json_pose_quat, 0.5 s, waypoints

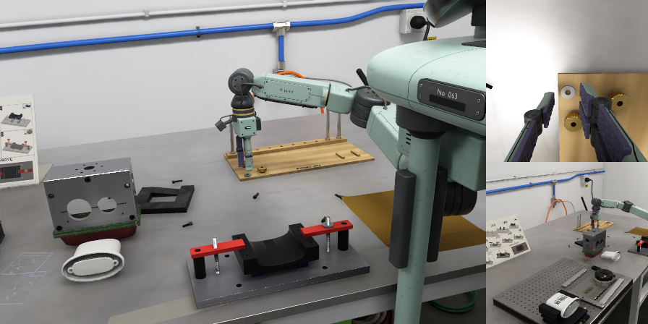R 743 263 52, 0 0 -100, 100 -1 0, 33. Base. Camera -461 563 516, 91 -22 -35, -25 -97 -6
{"arm": {"position": [0.743, 0.263, 0.052], "rotation": [0.001, -0.711, -0.703, 0.002], "gripper": 0.033}, "base": [0.000, 0.000, 0.000]}

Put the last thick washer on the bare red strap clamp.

{"arm": {"position": [0.746, 0.262, 0.027]}}
